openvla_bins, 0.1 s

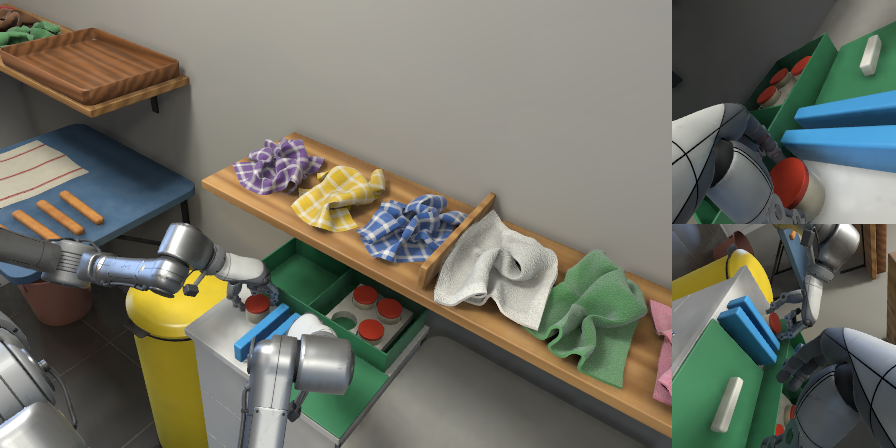R -23 237 954, 35 44 83, -63 -55 56, 59, tips 12 13 134, 25 88 135, 6 88 136, -11 43 71. L -175 180 1171, 10 73 68, -98 20 -6, 32, tips 13 -16 134, 16 -82 135, 7 -47 74, -11 -43 66. Base. Camera 1637, 7 -80 -60

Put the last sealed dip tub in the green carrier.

128 128 128 128 128 128 145 128 128 128 128 128 128 128 128 128 128 128 128 128 128 128 128 128 128 42 128 128 128 128 128 128 128 128 127 128 128 127 128 128 128
